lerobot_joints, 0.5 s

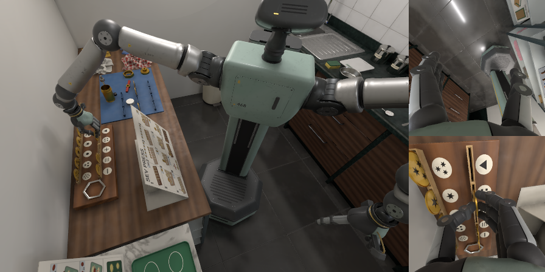R joints -33 119 -36 74 -26 46 -30, 295 -737 890, -8 12 -99, -60 79 14, 0, tips 0 -10 144, 23 6 147, 0 7 146, -23 6 147. L joints -23 131 17 121 -59 25 -127, 435 372 1035, 0 0 -100, 0 -100 0, 126, tips 0 76 145, 23 -74 147, 0 -74 147, -23 -74 147. Torso joints 736. Base. Camera 730 -34 1706, -59 -16 -79, -32 95 4
{"right_j1.pos": -32.9, "right_j2.pos": 119.3, "right_j3.pos": -35.7, "right_j4.pos": 74.4, "right_j5.pos": -25.7, "right_j6.pos": 46.3, "right_j7.pos": -29.8, "right_grip.pos": 0, "right_thumb_x.pos": 0.0, "right_thumb_y.pos": -9.6, "right_thumb_z.pos": 144.4, "right_index_x.pos": 23.0, "right_index_y.pos": 6.0, "right_index_z.pos": 146.6, "right_middle_x.pos": 0.0, "right_middle_y.pos": 6.6, "right_middle_z.pos": 146.1, "right_ring_x.pos": -23.0, "right_ring_y.pos": 5.5, "right_ring_z.pos": 146.9, "left_j1.pos": -22.9, "left_j2.pos": 131.0, "left_j3.pos": 16.9, "left_j4.pos": 121.4, "left_j5.pos": -59.3, "left_j6.pos": 25.2, "left_j7.pos": -127.0, "left_grip.pos": 100, "left_thumb_x.pos": 0.0, "left_thumb_y.pos": 75.7, "left_thumb_z.pos": 144.9, "left_index_x.pos": 23.0, "left_index_y.pos": -74.1, "left_index_z.pos": 146.5, "left_middle_x.pos": 0.0, "left_middle_y.pos": -74.1, "left_middle_z.pos": 146.5, "left_ring_x.pos": -23.0, "left_ring_y.pos": -74.1, "left_ring_z.pos": 146.5, "t1.pos": 735.7, "forward.pos": 0.0, "left.pos": 0.0, "turn_left.pos": 0.0}

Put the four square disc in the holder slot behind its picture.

{"right_j1.pos": -38.0, "right_j2.pos": 117.0, "right_j3.pos": -31.9, "right_j4.pos": 72.4, "right_j5.pos": -24.7, "right_j6.pos": 45.4, "right_j7.pos": -29.9, "right_grip.pos": 0, "right_thumb_x.pos": 0.0, "right_thumb_y.pos": 0.2, "right_thumb_z.pos": 140.3, "right_index_x.pos": 23.0, "right_index_y.pos": -1.0, "right_index_z.pos": 143.6, "right_middle_x.pos": 0.0, "right_middle_y.pos": 2.6, "right_middle_z.pos": 144.1, "right_ring_x.pos": -23.0, "right_ring_y.pos": -1.0, "right_ring_z.pos": 144.7, "left_j1.pos": -23.0, "left_j2.pos": 131.0, "left_j3.pos": 16.9, "left_j4.pos": 121.4, "left_j5.pos": -59.3, "left_j6.pos": 25.2, "left_j7.pos": -127.0, "left_grip.pos": 100, "left_thumb_x.pos": 0.0, "left_thumb_y.pos": 75.7, "left_thumb_z.pos": 144.9, "left_index_x.pos": 23.0, "left_index_y.pos": -74.1, "left_index_z.pos": 146.5, "left_middle_x.pos": 0.0, "left_middle_y.pos": -74.1, "left_middle_z.pos": 146.5, "left_ring_x.pos": -23.0, "left_ring_y.pos": -74.1, "left_ring_z.pos": 146.5, "t1.pos": 735.8, "forward.pos": -0.1, "left.pos": 0.0, "turn_left.pos": 0.0}
